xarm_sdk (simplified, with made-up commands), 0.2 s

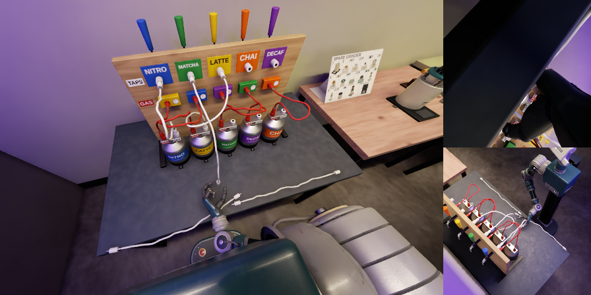R 347 -67 43, 82 -58 -4, 57 82 -9, 56, tips 15 11 124, 23 82 125, 6 82 125, -10 41 66, -21 39 59. Base. Head -16 56. Camera 119 -22 721, 54 -15 -83, -28 -96 0
arm.set_servo_cartesian([346.9, -66.8, 43.3, -113.7, 84.6, -148.8])
arm.set_gripper_position(495)
arm.move_thumb(15.5, 11.3, 124.3)
arm.move_index(23.5, 82.2, 125.0)
arm.move_middle(6.3, 82.2, 125.1)
arm.move_ring(-9.8, 40.7, 65.6)
arm.move_little(-21.4, 39.1, 59.5)
base.move(0.0, 0.0, 0.0)
head.move(-16.2, 56.0)

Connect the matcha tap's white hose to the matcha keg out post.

arm.set_servo_cartesian([355.0, -69.8, 56.7, -153.6, 77.1, -192.3])
arm.set_gripper_position(498)
arm.move_thumb(14.8, 10.8, 124.3)
arm.move_index(23.5, 82.4, 125.0)
arm.move_middle(6.3, 82.3, 125.1)
arm.move_ring(-9.8, 40.6, 65.0)
arm.move_little(-20.9, 39.1, 58.9)
base.move(-0.1, 0.0, 0.0)
